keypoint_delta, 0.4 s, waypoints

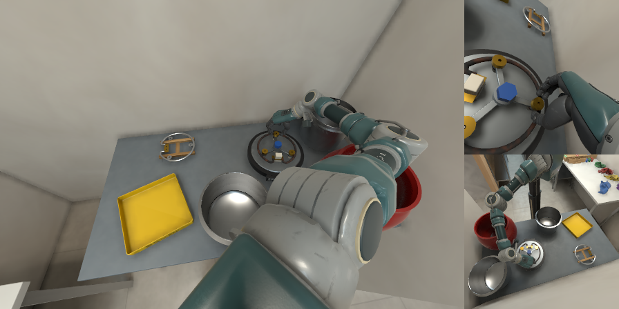R 213 628 548, 1 100 0, -96 1 26, 33, tips 15 23 124, 24 71 125, 6 71 125, -10 41 63, -21 38 57. Base. Head -48 56. Camera 733, 0 83 56, 100 0 0

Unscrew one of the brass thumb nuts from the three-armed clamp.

R500501498484500467517500531t500501499i500500500m500500500r500500502l500501502 B500500500 E500500
